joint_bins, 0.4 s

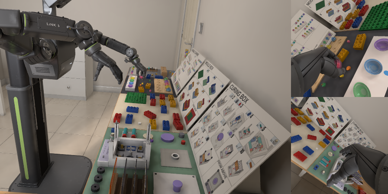R joints 18 116 -5 136 90 -55 49, 397 -312 245, 0 0 -100, 100 0 0, 81, tips 13 -10 103, 18 89 104, 3 90 105, -11 90 102, -24 88 86. L joints 87 79 -103 98 92 -37 -9, 516 386 49, 1 1 -100, -90 43 -1, 4, tips 13 -28 104, 13 -54 105, 5 -36 57, -8 -34 51, -18 -34 47. Torso joints 636. Base. Camera 545 -1159 515, 1 93 -36, 100 2 8

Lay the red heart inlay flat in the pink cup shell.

128 128 128 128 128 128 128 255 128 128 128 128 128 128 128 128 128 128 128 128 128 128 128 128 158 135 134 129 131 97 3 128 128 128 128 128 128 128 128 128 128 128 128 128 128 128 128 128 128 128
